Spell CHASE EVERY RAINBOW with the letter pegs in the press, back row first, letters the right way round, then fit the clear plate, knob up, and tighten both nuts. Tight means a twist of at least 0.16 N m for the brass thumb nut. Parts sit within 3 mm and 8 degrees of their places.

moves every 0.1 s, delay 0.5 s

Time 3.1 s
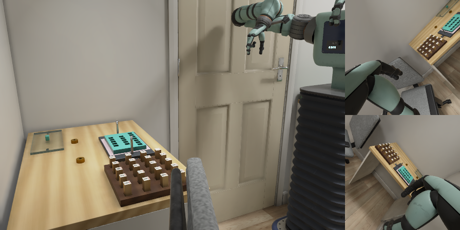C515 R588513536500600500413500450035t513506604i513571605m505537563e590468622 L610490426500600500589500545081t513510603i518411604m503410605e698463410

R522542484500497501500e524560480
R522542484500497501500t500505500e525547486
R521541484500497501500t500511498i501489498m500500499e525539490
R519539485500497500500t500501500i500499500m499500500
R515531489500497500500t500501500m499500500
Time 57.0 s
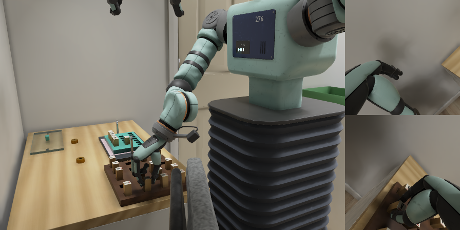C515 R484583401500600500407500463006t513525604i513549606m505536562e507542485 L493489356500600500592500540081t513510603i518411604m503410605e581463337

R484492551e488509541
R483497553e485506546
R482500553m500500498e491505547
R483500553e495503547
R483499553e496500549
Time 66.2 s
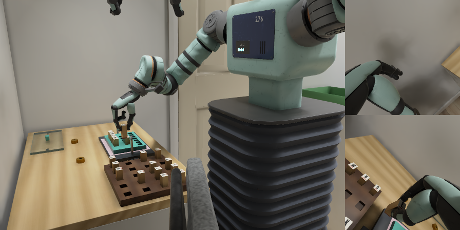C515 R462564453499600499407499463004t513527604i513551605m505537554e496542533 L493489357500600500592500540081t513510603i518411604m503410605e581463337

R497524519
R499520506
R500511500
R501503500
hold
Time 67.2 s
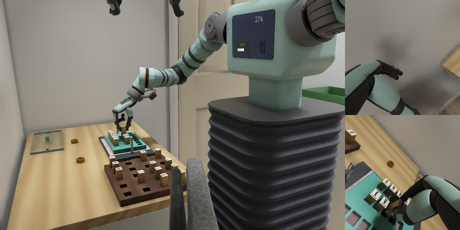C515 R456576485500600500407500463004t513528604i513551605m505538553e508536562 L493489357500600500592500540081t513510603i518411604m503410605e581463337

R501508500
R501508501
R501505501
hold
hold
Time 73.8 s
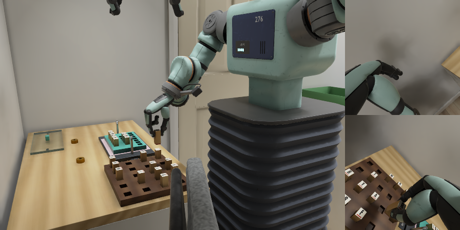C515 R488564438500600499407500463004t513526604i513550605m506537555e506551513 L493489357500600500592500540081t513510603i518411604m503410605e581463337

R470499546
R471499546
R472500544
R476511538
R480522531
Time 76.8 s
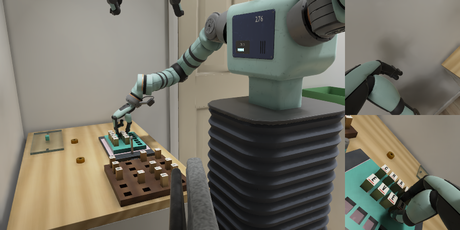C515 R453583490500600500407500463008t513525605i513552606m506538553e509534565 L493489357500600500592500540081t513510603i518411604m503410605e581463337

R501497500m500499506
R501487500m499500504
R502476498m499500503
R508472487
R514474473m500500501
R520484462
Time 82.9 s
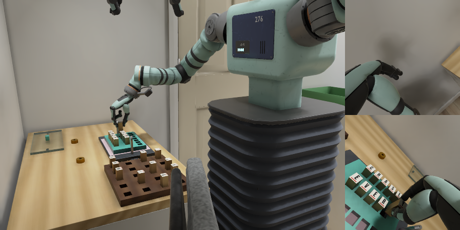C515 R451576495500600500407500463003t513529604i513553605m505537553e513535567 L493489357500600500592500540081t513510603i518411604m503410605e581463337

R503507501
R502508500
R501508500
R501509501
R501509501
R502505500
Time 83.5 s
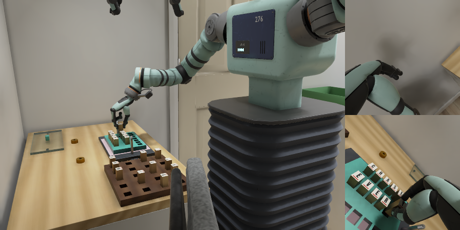C515 R452577495500600500407500463003t513529604i513553605m505537553e514536567 L493489357500600500592500540081t513510603i518411604m503410605e581463337

hold
hold
hold
Rt500506498i501494498
Rt501500500i500499500
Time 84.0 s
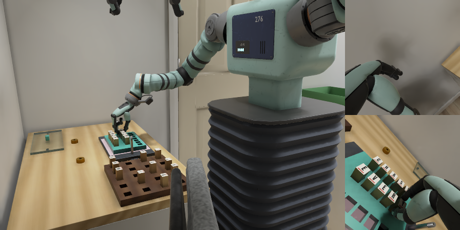C515 R452583495500600500407500463003t513529604i513553605m505537553e515538566 L493489357500600500592500540081t513510603i518411604m503410605e581463337

Rt500499500i500501500
Rt500498500i500502500
Rt500498500i500502500
Rt500497500i500503500
Rt500493500i500506500m500499504
Rt500493500i500504500m500499506
Ri500502500m500498506
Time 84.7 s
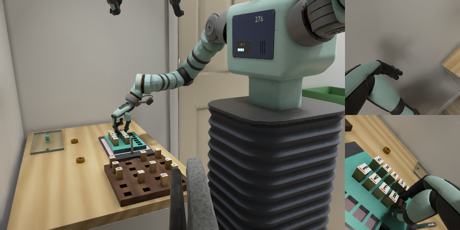C515 R452583495500600500407500463006t513528604i513554605m505537553e516538566 L493489357500600500592500540081t513510603i518411604m503410605e581463337

Rm500500505
R500492500m500500504
R500482501m500500502
R505474495m500500502
R512471484m500501501
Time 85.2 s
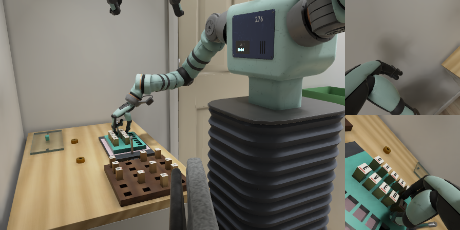C515 R452583495500600500407500463015t512521604i513560605m505536557e516538566 L493489357500600500592500540081t513510603i518411604m503410605e581463337

R519477473
R525489463
R528496458
R530498457
R530499458
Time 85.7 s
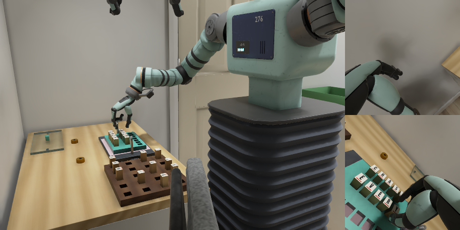C515 R453575493500600500407500463016t512519604i513560605m505536561e514536566 L493489357500600500592500540081t513510603i518411604m503410605e581463337

R530499458e501519459
R530498458e503516457
R529498458e507515455
R529499458e509513455
R529499458e511511456
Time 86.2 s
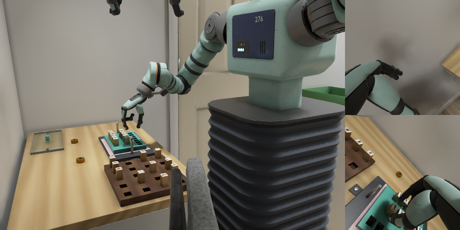C515 R468570472500600500407500463016t512519604i513560605m505537562e511546551 L493489357500600500592500540081t513510603i518411604m503410605e581463337

R529500459e512507457
R529502459e512503460
R528507461e510501465
R527512463e507499470
R522514470
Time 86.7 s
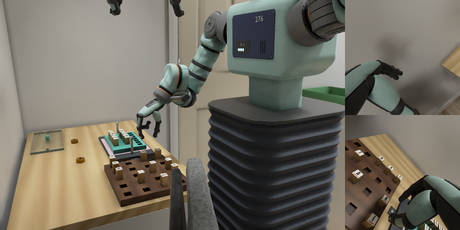C515 R484571447500600500407500463016t512519604i513560605m505537562e514555527 L493489357500600500592500540081t513510603i518411604m503410605e581463337

R515512480
R509507489
R504502497
hold
hold
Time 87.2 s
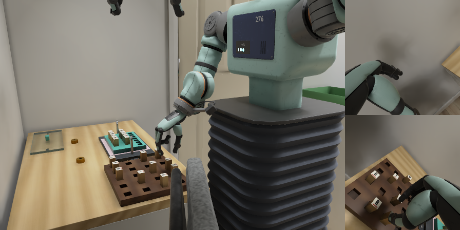C515 R499575425500600501407500463016t512519604i513559605m505537562e521557505 L493489356500600500592500540081t513510603i518411604m503410605e581463337

R500499501
R500502501t500505500i500496500
R500508501
R500511502i500496500
R500511502t500504500i500495500
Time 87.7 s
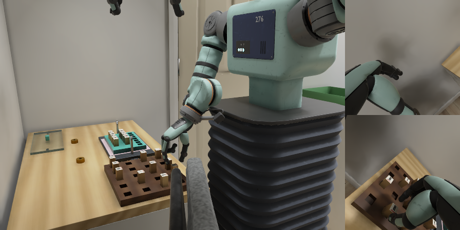C515 R502578420500600500407500463016t512519604i513559605m505537562e522557501 L493489357500600500592500540081t513510603i518411604m503410605e581463337

R500508501t500504500
Ri500495500
Rt500504500i500495500
Rt500501500i500498500
R501493502t501507498i501494498m500500499
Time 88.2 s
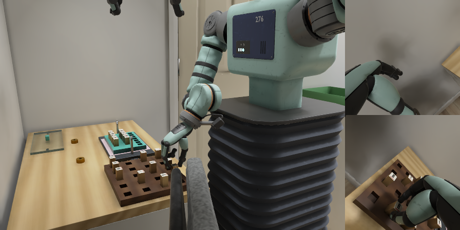C515 R502582420500600500407500463010t512524604i513556605m505537562e522557502 L493489356500600500592500540081t513510603i518411604m503410605e581463337

R501483502t501512496i502489496m500500497e500499496
R500471502t501514495i502487495e502499492
R499460503t501514495i502486495m500500497e509499488
R494461512m500500497e510501493
R486471527e504503508
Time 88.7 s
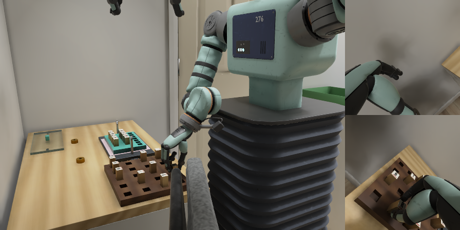C515 R502584420500600500407500463006t512526605i513552606m505537562e521556503 L493489356500600500592500540081t513510603i518411604m503410605e581463337

R480483537m500500497e497505522
R477493543e492504532
R476498545e490502537
R476499545m500500498e490499539
R476499544e490497541
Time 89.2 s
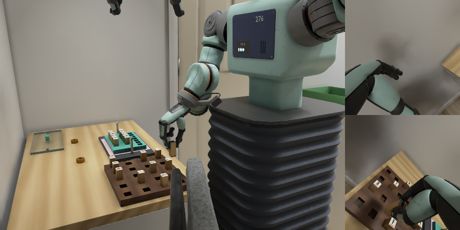C515 R500567424500600499407500463004t512528604i513551605m505537558e524557499 L493489356500600500592500540081t513510603i518411604m503410605e581463337

R476499544e490494542
R476499544m500501498e491491544
R476499544e492487544
R478507540
R483519531
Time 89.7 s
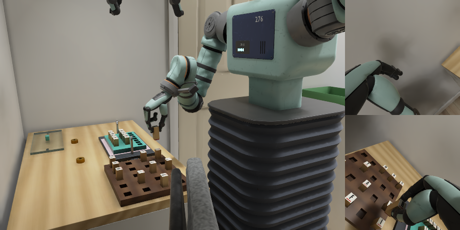C515 R487564448500600499407500463004t512528604i513551605m506537555e521558518 L493489357500600500592500540081t513510603i518411604m503410605e581463337

R490525520
R496522509
R500515502
hold
hold
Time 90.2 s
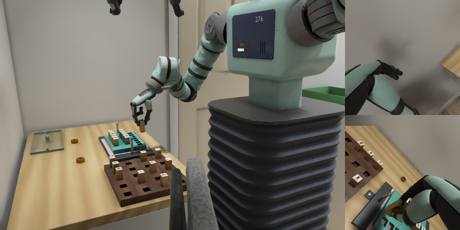C515 R474567470500600500407500463004t512528604i513551605m506538553e517553543 L493489357500600500592500540081t513510603i518411604m503410605e581463337

hold
R501503501
R501508501
R501509501
R501508501
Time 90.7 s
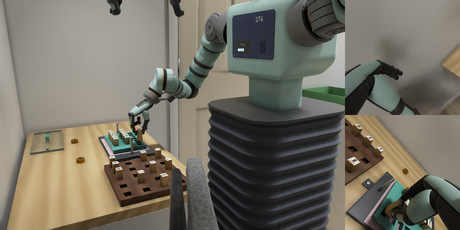C515 R472576474500600500407500463004t512528604i513551605m506538553e519550551 L493489357500600500592500540081t513510603i518411604m503410605e581463337

R500508501
R500508501
R501504501
R501500500
R501499500
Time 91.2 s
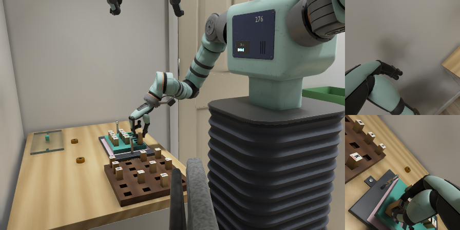C515 R472579474500600500407500463004t512528604i513551605m506538553e520550551 L493489357500600500592500540081t513510603i518411604m503410605e581463337

hold
Rt502510497i502490497
Rt501503499i501496499
Rt500499500i500501500
Rt500499500
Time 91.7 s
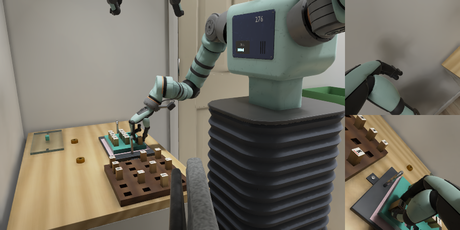C515 R472583474500600500407500463004t512528604i513551605m506538553e521551552 L493489357500600500592500540081t513510603i518411604m503410605e581463337

Rt500498500i500502500
Rt500498500i500502500
Rt500494500i500506500m500500501
Rt500494500m500501503
Rm500498506
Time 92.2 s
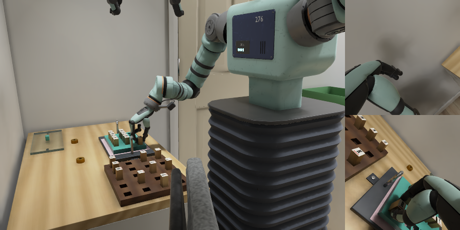C515 R472583474500600500407500463006t513526604i513552606m506538553e521551552 L493489357500600500592500540081t513510603i518411604m503410605e581463337

Rm500498506
Ri500501500m500499506
Rm500500504
R501497501
R501489501
R501479499m500500501
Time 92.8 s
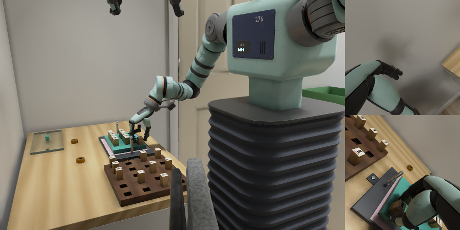C515 R472583474500600500407500463016t512520604i513558605m506538555e521551552 L493489357500600500592500540081t513510603i518411604m503410605e581463337

R504473490
R507471479e489507472
R511481466e490510462
R514493457e496511454
R515498454e499510453
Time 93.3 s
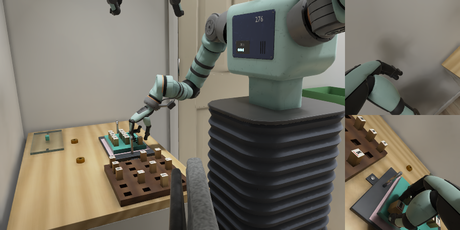C515 R472581474500600500407500463016t512519604i513560605m506537561e521551551 L493489357500600500592500540081t513510603i518411604m503410605e581463337

R515499454e500506454
R515502454e500503457
R515505455e493497464
R514510459e487493471
R512514464e491494475
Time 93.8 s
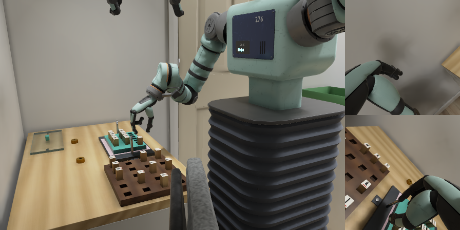C515 R476570460500600500407500463016t512519604i513560606m506537562e517555535 L493489357500600500592500540081t513510603i518411604m503410605e581463337

R509513474
R506509483
R503504493
R501501500
hold
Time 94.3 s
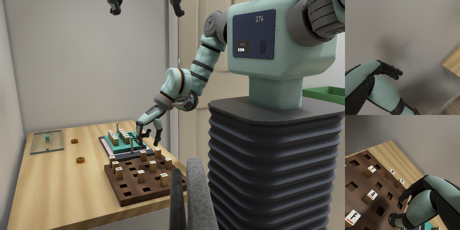C515 R484573434500600501407500463016t512519604i513560605m506537562e515555512 L493489356500600500592500540081t513510603i518411604m503410605e581463337

hold
hold
hold
hold
hold
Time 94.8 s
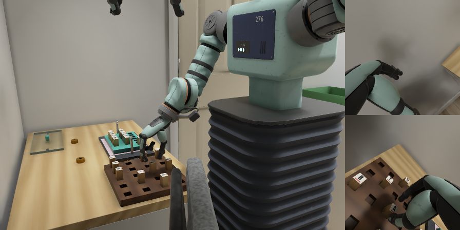C515 R487578425500600500407500463016t512519604i513560605m506537562e514554506 L493489356500600500592500540081t513510603i518411604m503410605e581463337

hold
R500504502t501504500i500495500
R500510502
R501512501i500494500
R501510501t500504500i500494500
Ri500494500
Ri500494500
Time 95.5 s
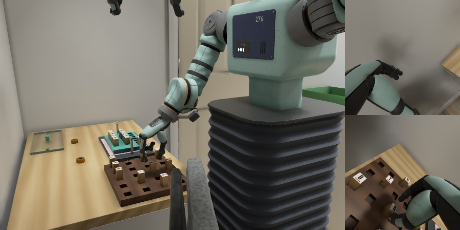C515 R487579425500600500407500463016t512519604i513559605m506537562e514554506 L493489356500600500592500540081t513510603i518411604m503410605e581463337

Rt500503500
R500497501t500503499i501495498
R500488501t501509497i502490496m500500498
R501475502t501513496i502486494m500500497e499498495
R500462505i502488495
